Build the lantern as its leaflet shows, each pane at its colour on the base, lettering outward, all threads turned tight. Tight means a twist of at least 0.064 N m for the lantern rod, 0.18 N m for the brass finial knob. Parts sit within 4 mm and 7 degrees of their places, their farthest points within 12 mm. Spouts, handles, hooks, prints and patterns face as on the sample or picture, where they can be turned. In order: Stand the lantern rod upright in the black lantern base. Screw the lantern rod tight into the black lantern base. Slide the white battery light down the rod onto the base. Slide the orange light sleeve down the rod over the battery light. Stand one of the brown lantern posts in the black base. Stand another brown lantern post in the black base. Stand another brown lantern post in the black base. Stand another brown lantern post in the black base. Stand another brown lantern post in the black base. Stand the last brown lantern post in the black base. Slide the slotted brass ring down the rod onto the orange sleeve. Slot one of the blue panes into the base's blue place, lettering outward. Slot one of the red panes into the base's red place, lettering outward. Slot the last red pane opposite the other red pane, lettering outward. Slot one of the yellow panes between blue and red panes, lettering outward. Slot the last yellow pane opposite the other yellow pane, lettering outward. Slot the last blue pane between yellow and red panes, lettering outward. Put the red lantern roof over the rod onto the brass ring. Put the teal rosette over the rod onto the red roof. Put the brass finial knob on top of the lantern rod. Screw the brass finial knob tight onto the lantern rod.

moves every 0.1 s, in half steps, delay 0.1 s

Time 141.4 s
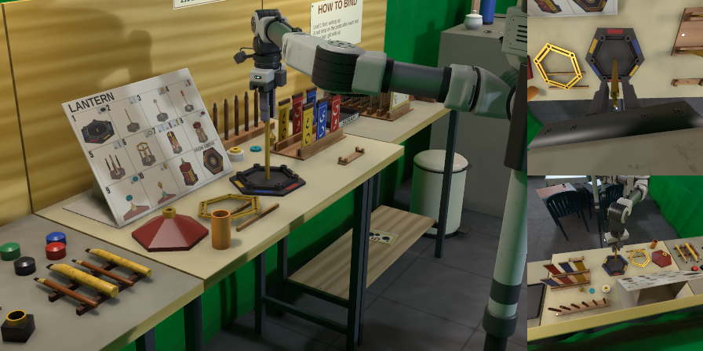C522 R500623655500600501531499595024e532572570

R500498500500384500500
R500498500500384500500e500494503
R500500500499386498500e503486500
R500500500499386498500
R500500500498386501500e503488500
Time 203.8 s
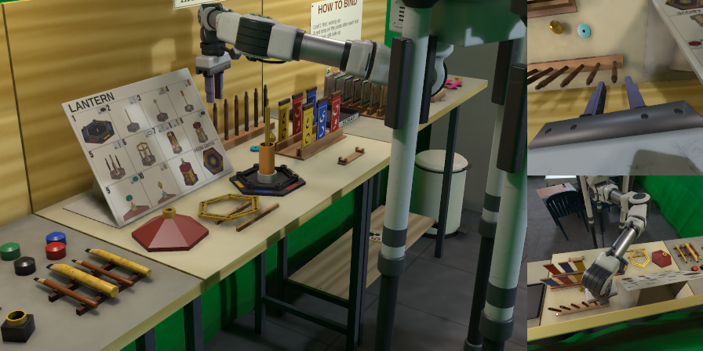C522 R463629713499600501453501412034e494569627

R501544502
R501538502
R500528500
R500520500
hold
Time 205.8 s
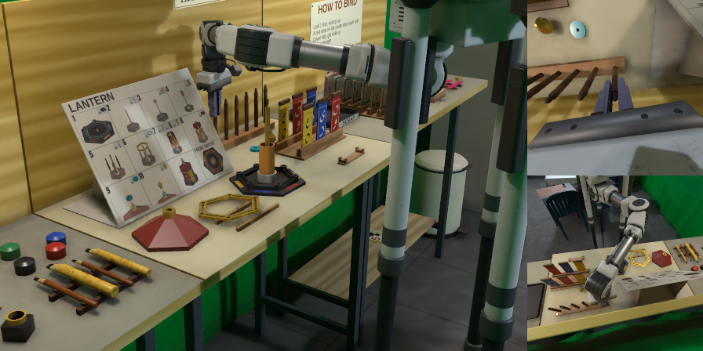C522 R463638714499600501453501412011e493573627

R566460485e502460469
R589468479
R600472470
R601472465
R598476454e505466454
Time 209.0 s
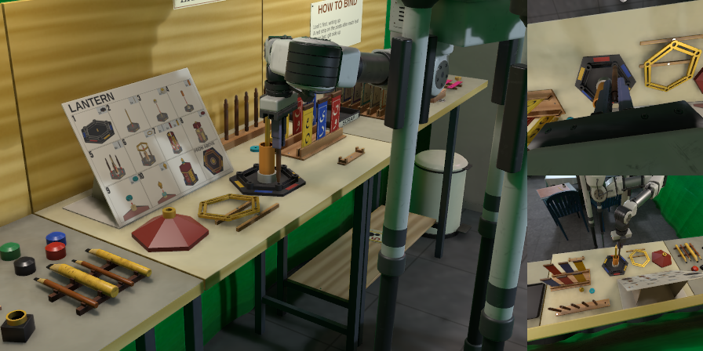C522 R507637638499600500453500412011e519566549

R500522500
R500520500
R500512500
R500504500
hold
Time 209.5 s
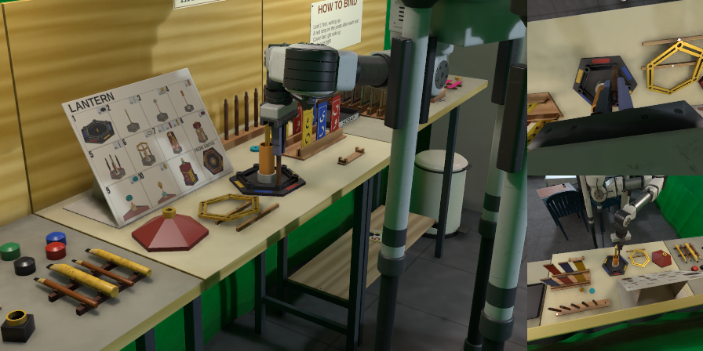C522 R507641638499600500453500412011e518568549

hold
R500502500500500500515
hold
hold
hold
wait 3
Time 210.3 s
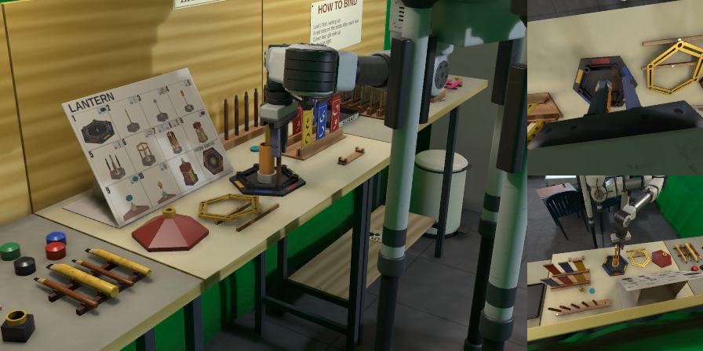C522 R507641638499600500453500412026e518568549

hold
hold
hold
R500484500
R500466500
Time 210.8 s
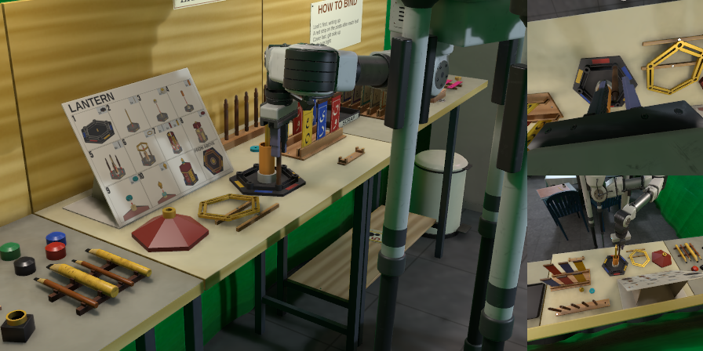C522 R507641638499600500453500412026e518568549

R499450498
R500442500500500500508e512466499
R500432503
R500424510500498500500
R500414527500494500500
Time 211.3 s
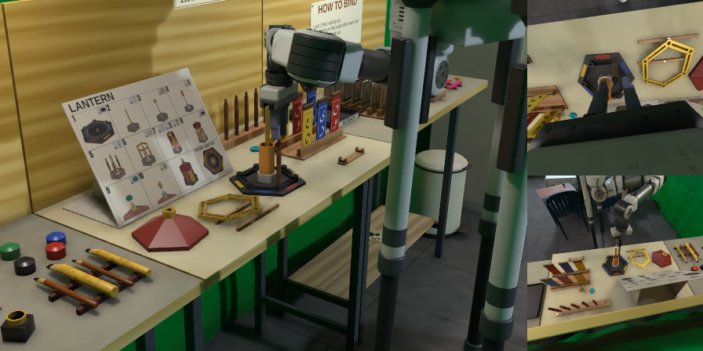C522 R507626638499600500453499412034e520560549

R501412549500492500500e479448546
R502424573499490498500e454464569
R501442594499486498500e436486588
R494466606500484500500e432494603
R487482610500482500500e434508609
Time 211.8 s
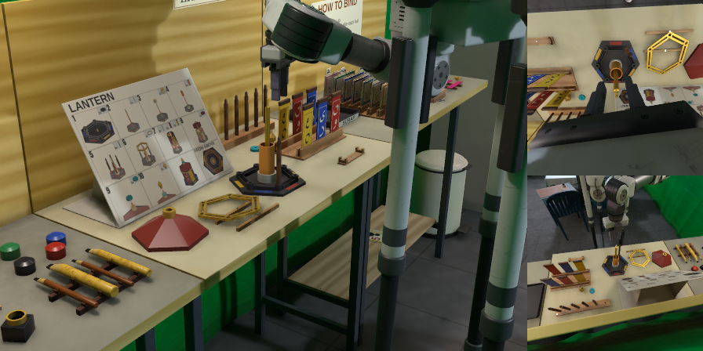C522 R507608653499600500460499408034e512553563

R481496612500482500500e442512610
R475506611500482500500e457502609
R466514608501482502500
R459520605501482502500
R453526600501482502500
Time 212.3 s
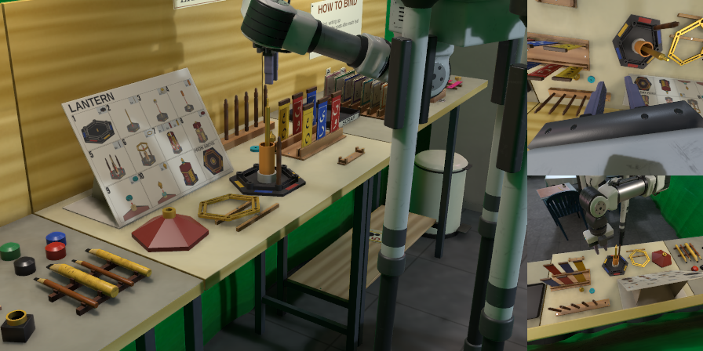C522 R502607682499600499475499403034e499553591

R446532595501482502500e485514591
R440536590503482500500e490518587
R435538586503482500500e493524585
R431540581501484502500e496530585
R431542574501486502500e500532580
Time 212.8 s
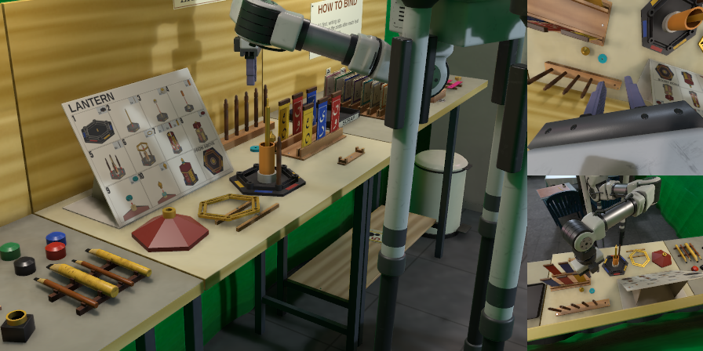C522 R488614707500600500491500400034e495558616

R437538559501488502500
R448532544501490502500
R460524530501492502500
R470522520501494502500
R478518514
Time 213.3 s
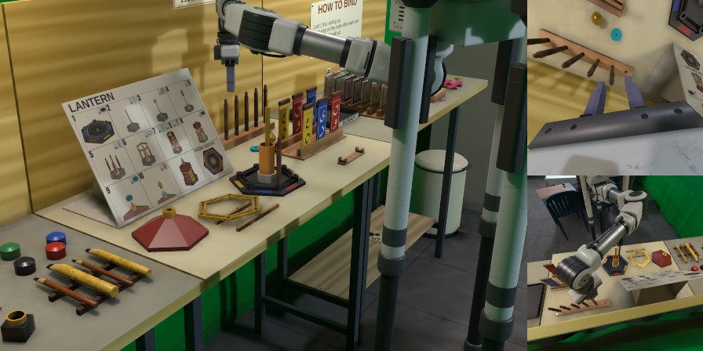C522 R474622721500600500502500400034e495566633

R483516510501498502500
R492510506
hold
hold
hold
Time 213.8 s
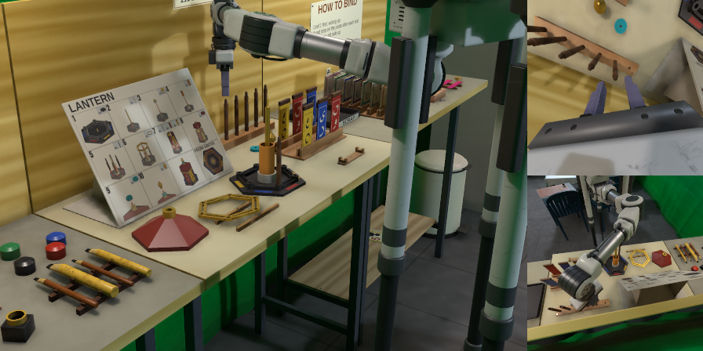C522 R471626724499600501504501400034e496568636

hold
R498514501
R498530501
R500544500e497516500
R499548498e497516500
R499546498
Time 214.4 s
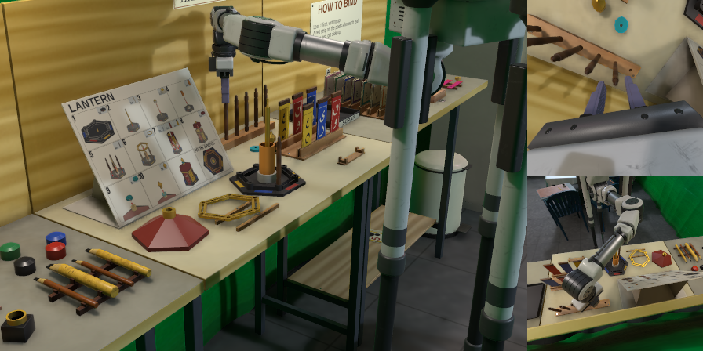C522 R470632724499600501504501400034e495571636

R500540500
R500530500
R500520500
R500510500
hold
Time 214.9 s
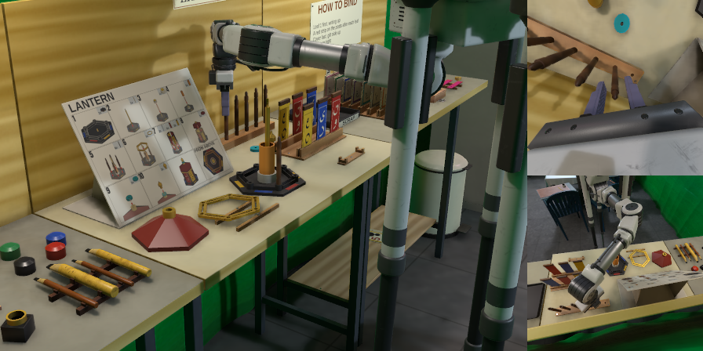C522 R470640724499600501504501400034e495575636

hold
hold
R500498500500500500466
hold
hold
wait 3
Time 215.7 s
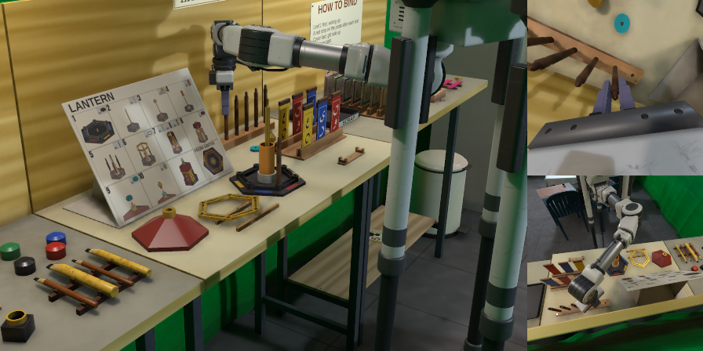C522 R470640724499600501504501400011e495575636

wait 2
R500486500
R500470497
R504460485
R509462466e494470462
R514470435e490466430
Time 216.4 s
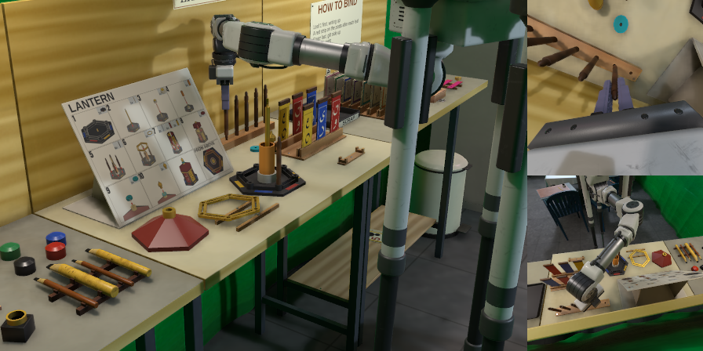C522 R471634722499600501504501400011e494571632

R519480408
R522488396
R524492395
R524496395e506482394
R524498395e512480396
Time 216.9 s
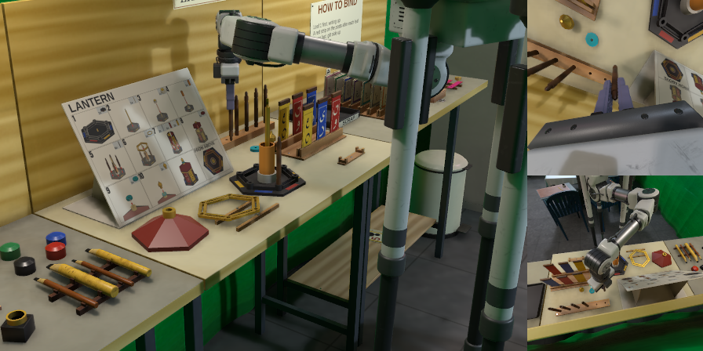C522 R475630700499600501504501400011e493567611

R523498393e518484397
R524500395e523490398
R524500395e530492400
R524502395e536494401
R524502395e543496401
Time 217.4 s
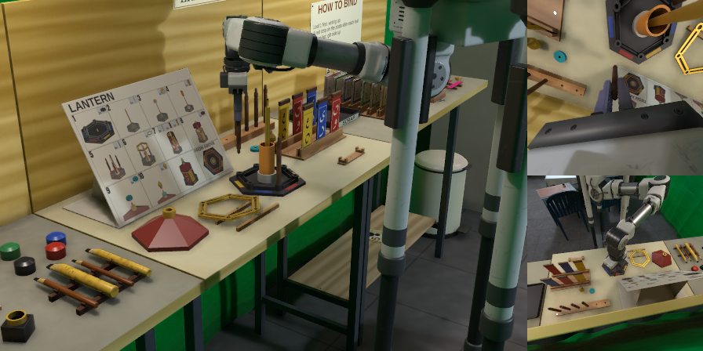C522 R481630673499600501504501400011e498563584

R522504396e548498404
R521506407e548500417
R519508421e544500432
R514508442
R509508458
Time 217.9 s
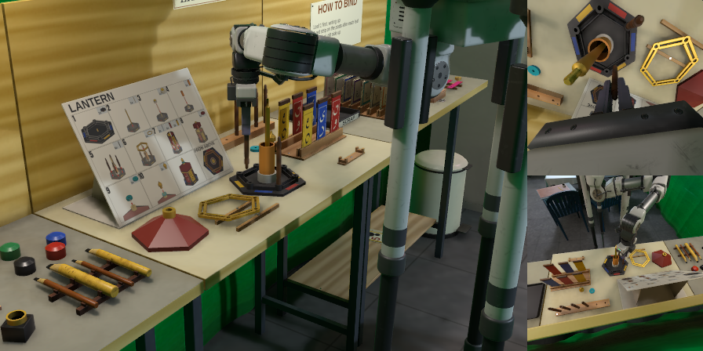C522 R487632646499600500504501400011e512563558

R504508472
R503510480
R503506490
hold
R500500500
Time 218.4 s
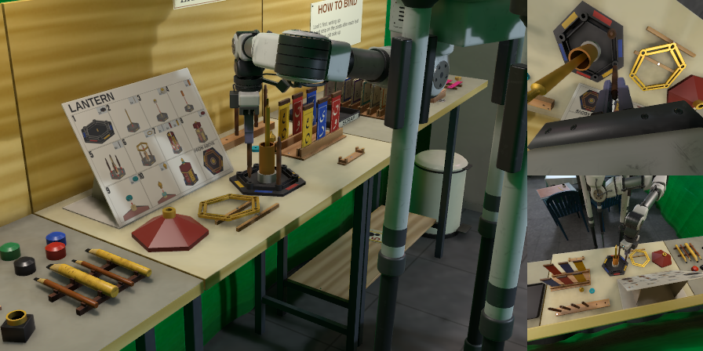C522 R488634641499600500504500400011e514564554

hold
hold
R500508500
R500516500
R500518500
R500518500
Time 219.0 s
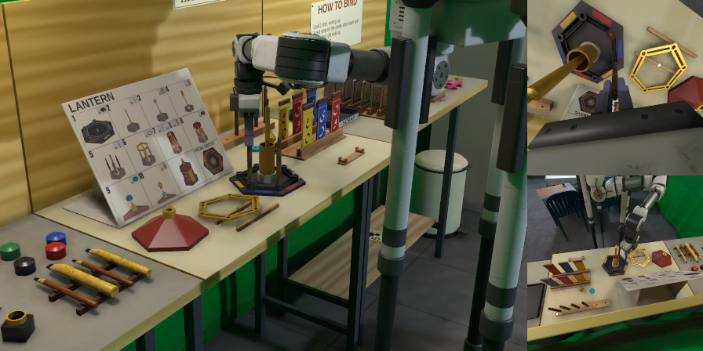C522 R488636641499600500504500400011e514564554

R500518500
R500516500
R500516500
R500514500
R500508500
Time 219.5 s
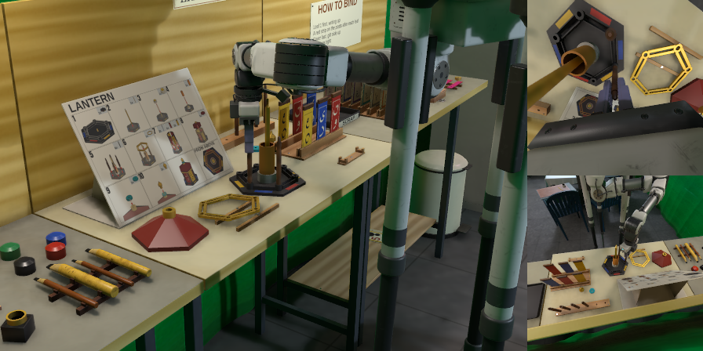C522 R488640640499600500504500400011e513567554

hold
hold
R500502500500500500515
hold
hold
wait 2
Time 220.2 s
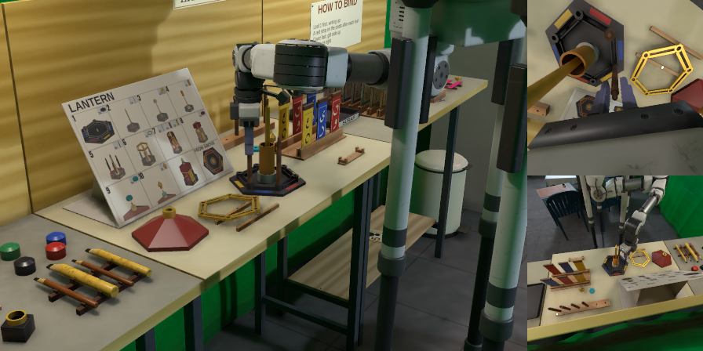C522 R488641640499600500504500400025e513568554

R500500500
hold
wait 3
R500484500
R500468500e506478501
R500454500e509470498
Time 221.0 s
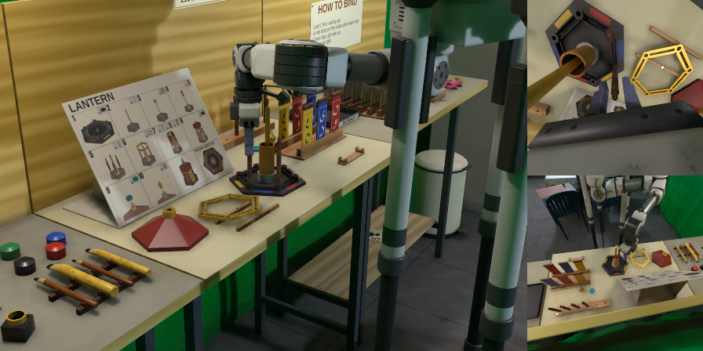C522 R488639641499600500504500400026e514566554

R500446500
R499440508
R497440522500500500508
R493450555
R489464586e455474576
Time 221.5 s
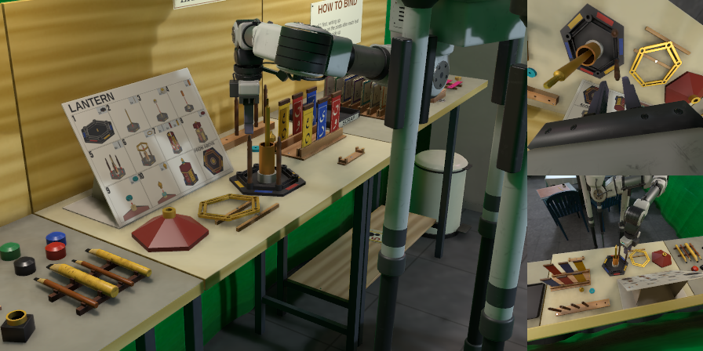C522 R488626642499600500504500400026e514560556

R486476605
R486486608
R487492607
R487496607e459498603
R487500610e466498605
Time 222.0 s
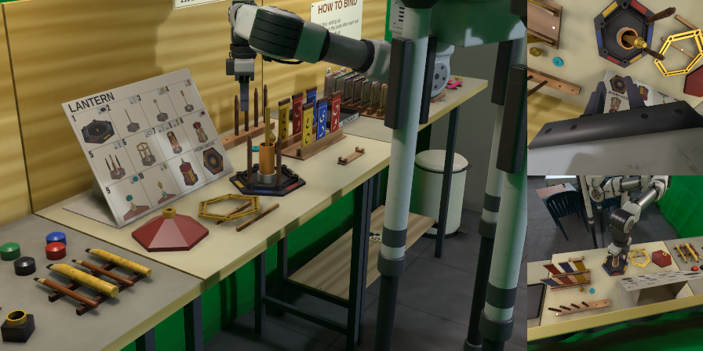C522 R485620668499600500504500400034e502557579

R487502610e473502605
R488504608e479510606
R487504607e484512606
R486506608e490514607
R486510608e496520605
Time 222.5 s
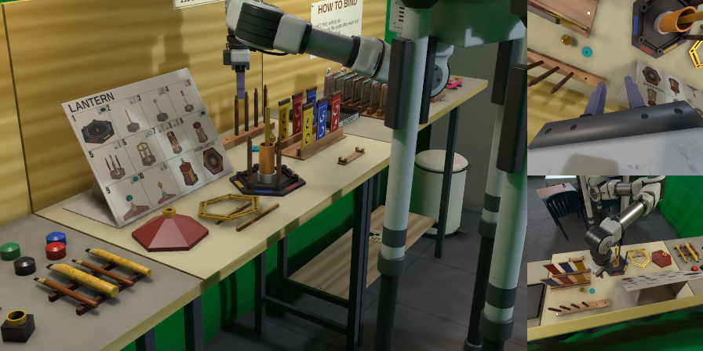C522 R482620696500600500504500400034e495558607

R486514608e503522608
R485514604e511522604
R488514591e515520594
R491514574
R491512554
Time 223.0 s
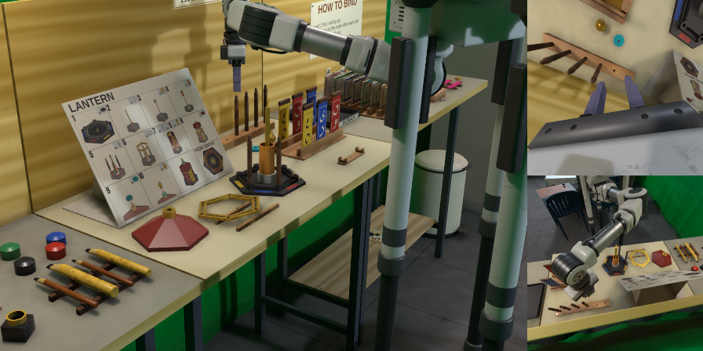C522 R479622724500600501504501400034e496563634

R493510538
R495512526
R497512520
hold
hold
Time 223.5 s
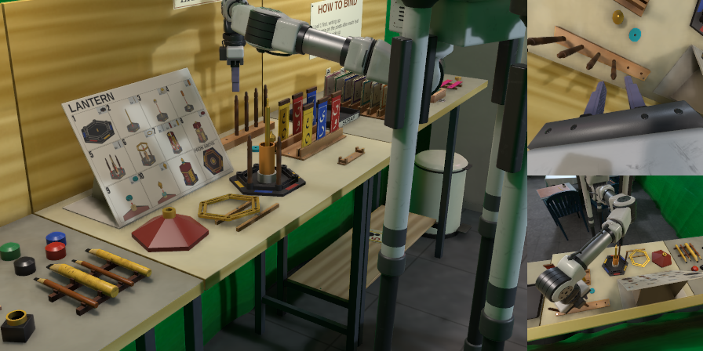C522 R478625734500600501504501400034e499567645

hold
hold
hold
R500516500
R500532500
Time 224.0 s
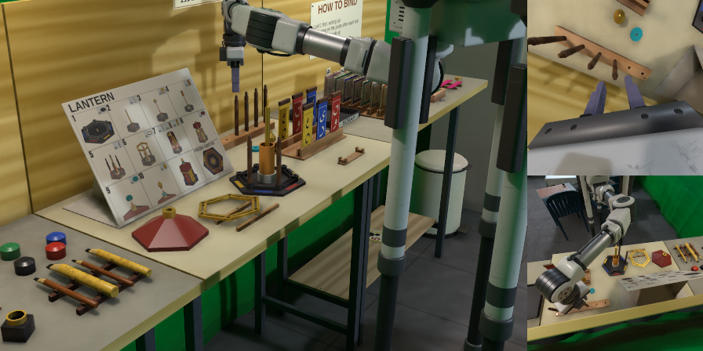C522 R477626734499600501504501400034e499567645

R500544500
R500548500e497518500
R502546499e497516500
R502538499e498512501
R500528500e498514501
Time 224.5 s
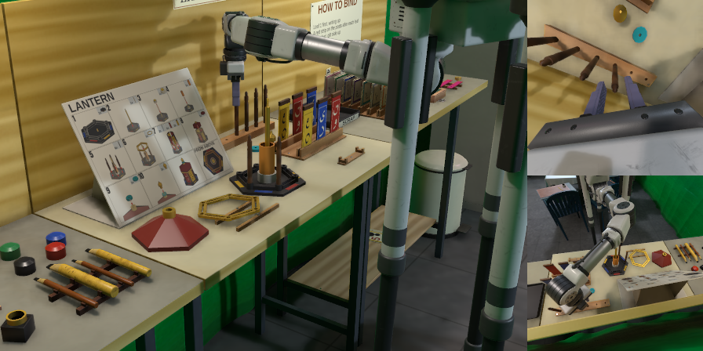C522 R478637734499600501504501400034e498572645

R500520500e498512501
R500510500
hold
hold
R500500500500500500466
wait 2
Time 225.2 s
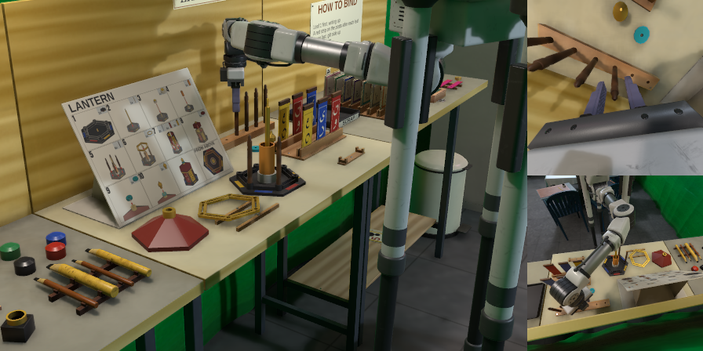C522 R477640734499600501504501400034e498574645

hold
hold
hold
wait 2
R500484500
R500468497
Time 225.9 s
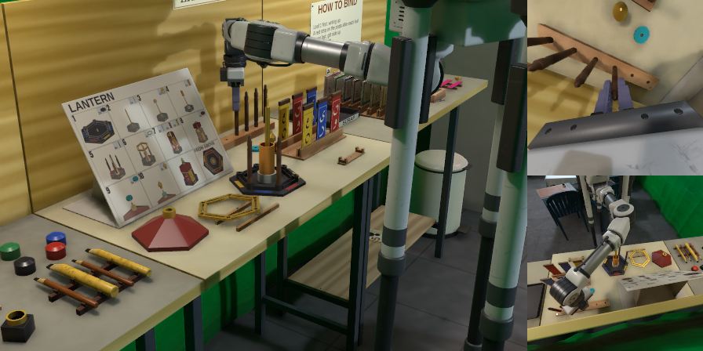C522 R477640734499600501504501400011e498574645

R508456481
R519456461
R531462434e483460428
R544474412e482460406
R549482399e485466396
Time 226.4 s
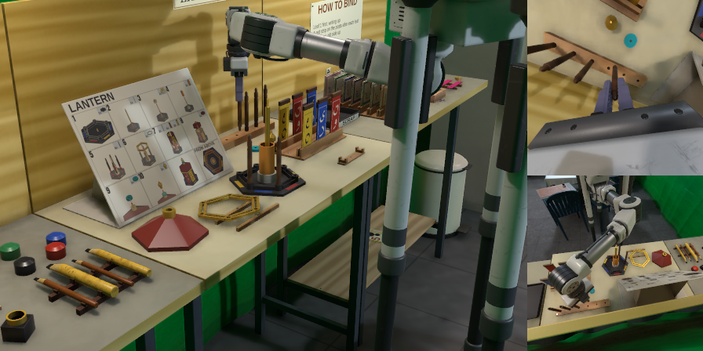C522 R481631726499600501504501400011e496568636

R551484397e491472397
R551486397e497474400
R551488397e504476402
R551492397e510480403
R551494397e515482404
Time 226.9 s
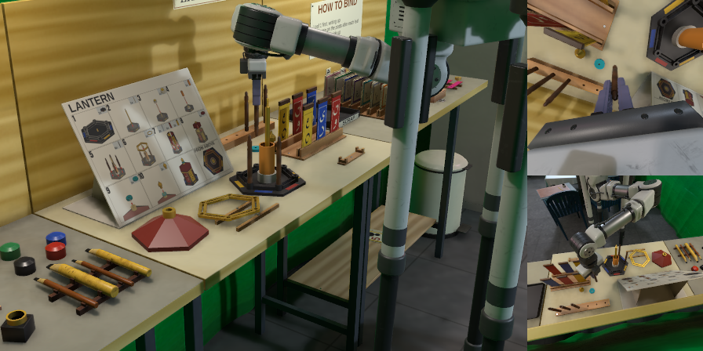C522 R494627700498600501504501400011e494560609

R551496397e521484404
R551498397e527486405
R552502399e531490404
R552506399e535496404
R547512405e539500409
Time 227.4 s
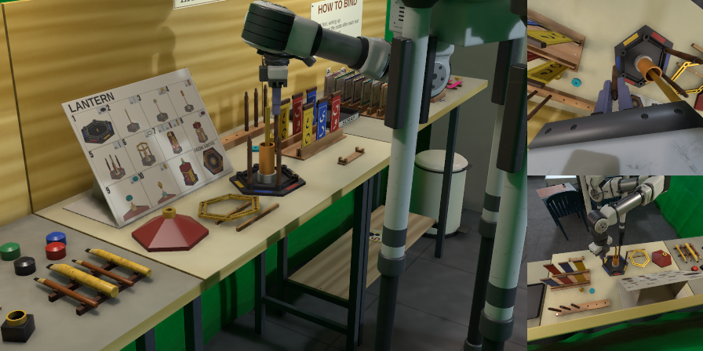C522 R507627673499600501504501400011e500555583

R541518415e540504423
R531524437
R521524457
R512524476
R506520488
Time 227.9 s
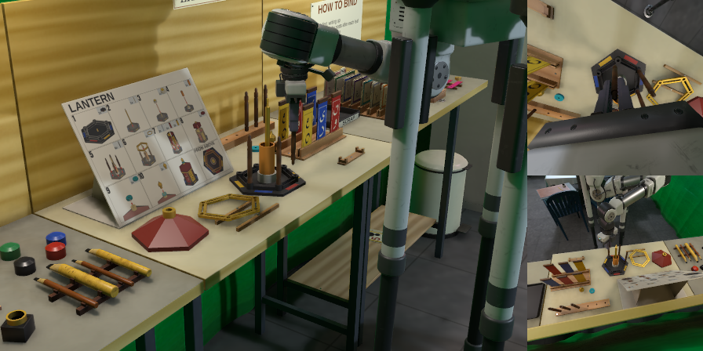C522 R517632653499600500504500400011e509557564

R504512495
hold
hold
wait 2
R498510501
R498520501
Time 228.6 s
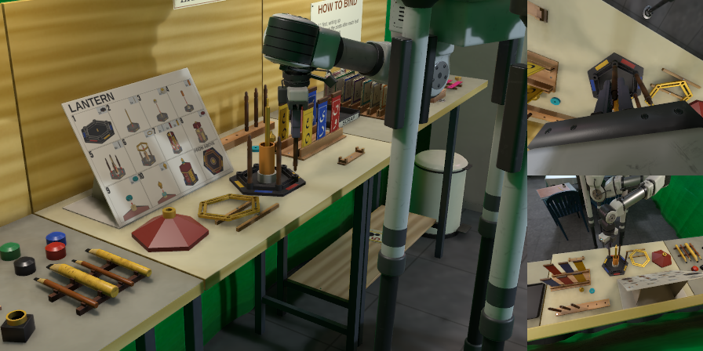C522 R517634652499600500504500400011e509558564

R500524500
R500522500
R500520500
R500520500
R500512500
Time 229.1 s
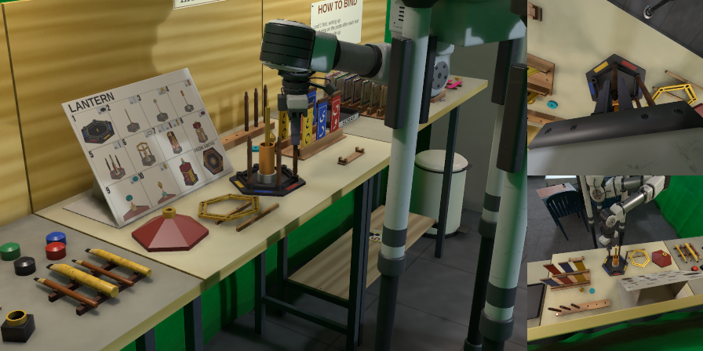C522 R517640652499600500504500400011e508561564

hold
hold
hold
R500504500500500500515
hold
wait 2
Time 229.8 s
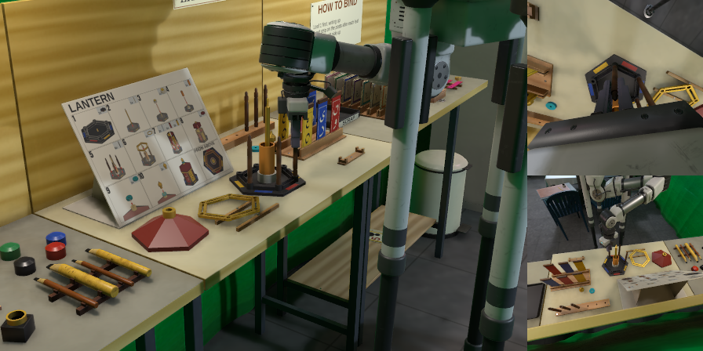C522 R517641652499600500504500400015e507562565

hold
hold
hold
hold
hold
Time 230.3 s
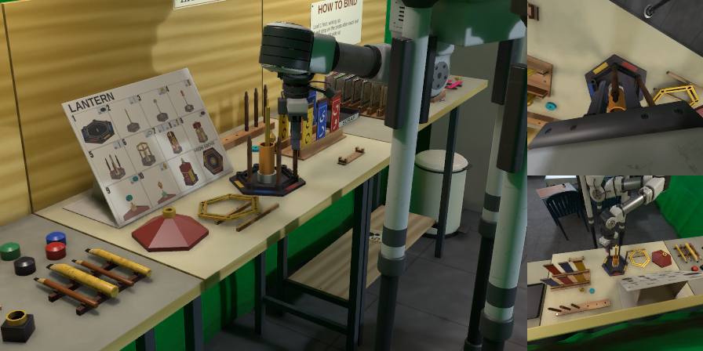C522 R517642652499600500504500400026e507562565

hold
hold
hold
hold
hold
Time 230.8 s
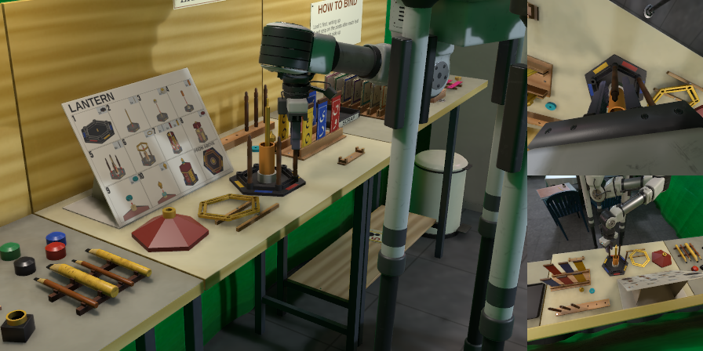C522 R517641652499600500504500400026e507562565

hold
hold
R500484500
R500466500e509478498
R499452498e514470495
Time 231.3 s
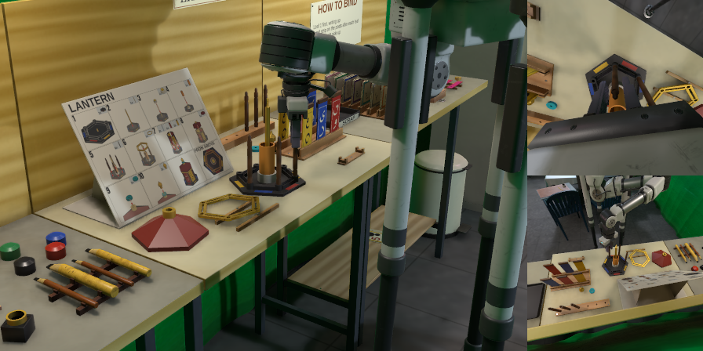C522 R517639652499600500504500400026e507561564

R498444501e514470495
R496440511e508474504
R490440527499500498508e494482522
R480450557e464512552
R469464586e448520584
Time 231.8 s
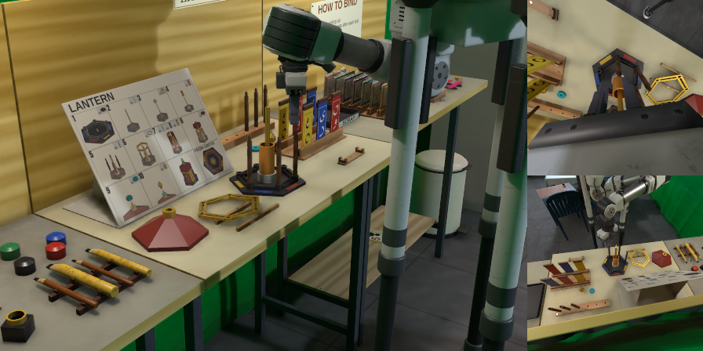C522 R516625656499600500504500400026e509555565

R464480602e450508600
R463488605e461496604
R463492605e468498604
R462496606e474502602
R462500606e479506603
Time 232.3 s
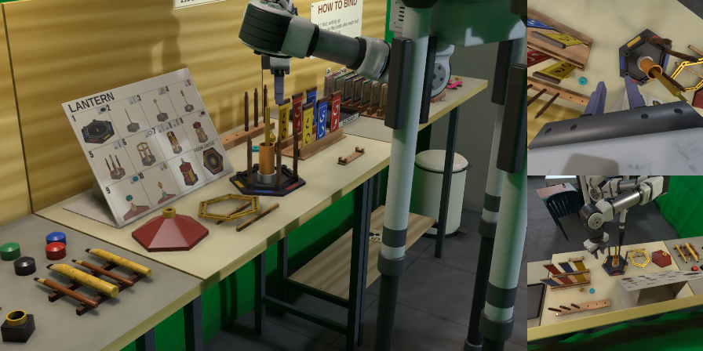C522 R507620682500600500504500400034e498557590

R462502606e485510601
R461504604e491512602
R461506604e497514600
R461510604e503516600
R462512606e509520603
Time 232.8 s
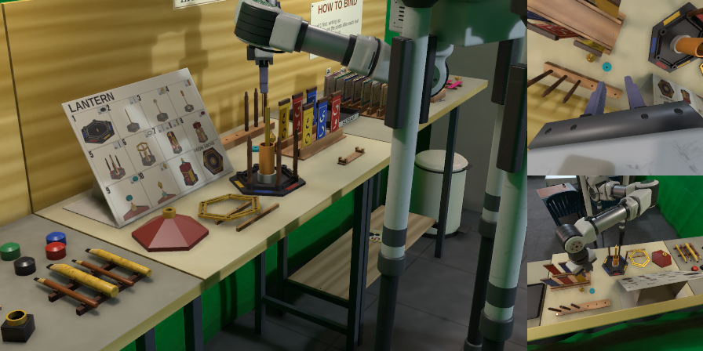C522 R497620710500600500504500400034e494559617

R462512606e515522604
R461514601e521524602
R464514589e524526589
R471514574e526524578
R478512554e522518556
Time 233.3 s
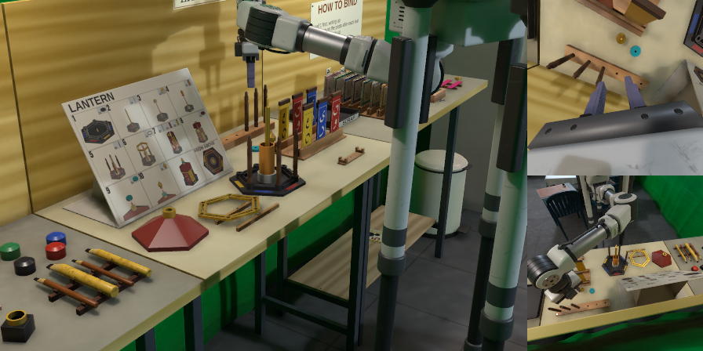C522 R488622736501600500504500400034e499565644

R484512539e518510541
R488512527
R492512519
R494508509
hold
